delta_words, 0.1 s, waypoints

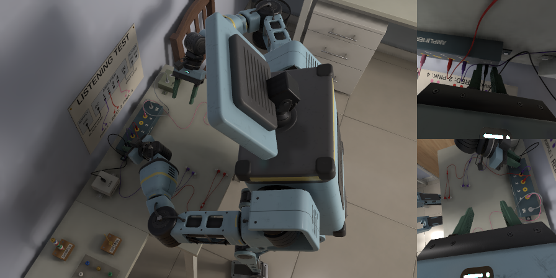R -66 1200 890, -24 79 -57, -92 1 40, 60. L -281 1346 762, -66 59 47, -59 0 -81, 20. Base. Camera 1400, 2 86 51, 100 -2 0

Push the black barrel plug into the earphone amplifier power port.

R up 1 L right 0 tipright 1 open 2 B500500500
